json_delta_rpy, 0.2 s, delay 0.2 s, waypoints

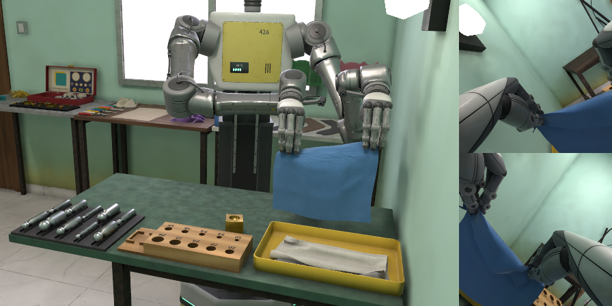R 710 72 1008, 44 -9 -89, 88 -16 45, 0, tips 17 40 135, 24 53 135, 6 55 136, -11 52 131. L 762 243 1038, 44 -11 -89, -87 21 -45, 0, tips 17 -41 135, 25 -54 136, 7 -53 136, -11 -51 132. Base. Camera 1780 -116 1303, -96 3 -28, 2 100 2

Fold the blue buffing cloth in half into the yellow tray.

{"right": {"position": {"x": 30.4, "y": 19.4, "z": 0.0}, "rotation": {"roll": 0.3, "pitch": -0.5, "yaw": 0.1}, "thumb": {"thumb_x": 2.0, "thumb_y": 19.9, "thumb_z": -6.7}, "index": {"index_x": -1.6, "index_y": -8.5, "index_z": -3.6}, "middle": {"middle_x": 0.6, "middle_y": -6.7, "middle_z": -3.1}, "ring": {"ring_x": 0.0, "ring_y": 0.4, "ring_z": -0.1}}, "left": {"position": {"x": 30.4, "y": 19.4, "z": 0.0}, "rotation": {"roll": -0.1, "pitch": -0.6, "yaw": 0.1}, "grip": 0.01, "thumb": {"thumb_x": 1.9, "thumb_y": -18.1, "thumb_z": -6.2}, "index": {"index_x": -2.2, "index_y": 9.4, "index_z": -3.9}, "middle": {"middle_x": -1.0, "middle_y": 6.8, "middle_z": -3.4}, "ring": {"ring_x": 0.0, "ring_y": -0.7, "ring_z": 0.0}}, "base": {"forward": 0.0, "left": 0.1, "turn_left": 0.0}}
